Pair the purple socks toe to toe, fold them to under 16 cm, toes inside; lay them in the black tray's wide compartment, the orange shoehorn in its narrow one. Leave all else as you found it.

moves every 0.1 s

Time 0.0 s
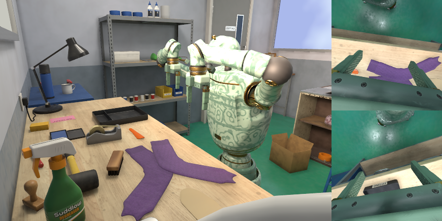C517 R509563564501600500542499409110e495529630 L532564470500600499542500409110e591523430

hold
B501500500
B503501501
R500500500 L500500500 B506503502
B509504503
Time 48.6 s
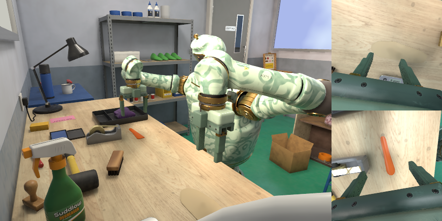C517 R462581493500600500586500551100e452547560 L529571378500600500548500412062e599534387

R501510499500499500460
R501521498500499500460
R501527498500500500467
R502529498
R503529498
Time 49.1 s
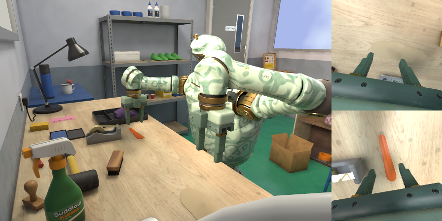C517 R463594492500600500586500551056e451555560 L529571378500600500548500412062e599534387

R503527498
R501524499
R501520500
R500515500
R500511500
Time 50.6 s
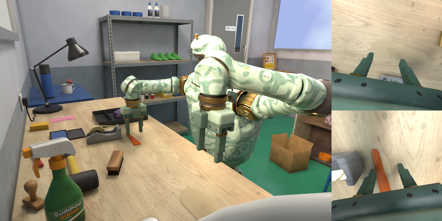C517 R463603484500600500585499552052e452561554 L529571378500600500548500412062e599534387

R500513496
R500511499
hold
hold
R500504501
hold
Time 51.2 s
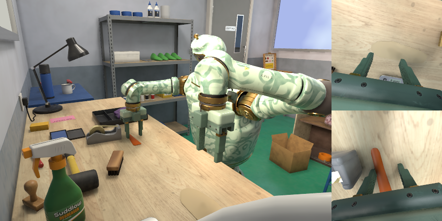C517 R463605484500600499585501552052e452563553 L529571378500600500548500412062e599534387

R501502501
R501494500
R501485498
R500485490500502500500
R499493482500503500500
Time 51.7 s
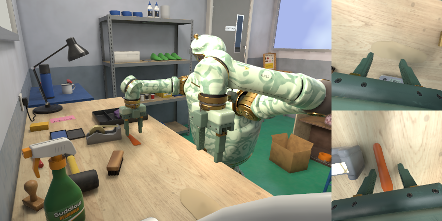C517 R462601480500600500586500550052e452560551 L529571378500600500548500412062e599534387

R499504484
R499511491500501500500
R500513497
R501510500
R500505500
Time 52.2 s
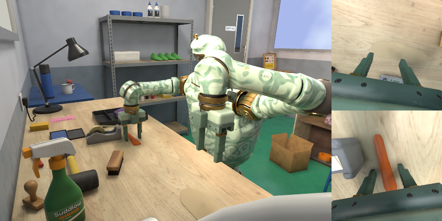C517 R462606477500600500587500549052e453563546 L529571378500600500548500412062e599534387

R500501500
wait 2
R500500501500500500495
hold
R500500500500500500495
hold
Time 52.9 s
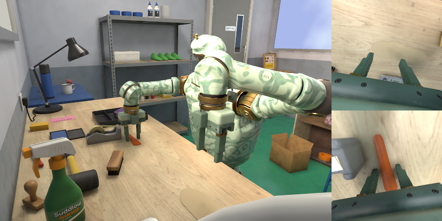C517 R462606477500600500587500549042e453563546 L529571378500600500548500412062e599534387

R501500500500500501495
hold
R501500500500500500495
hold
R500500500500500500495
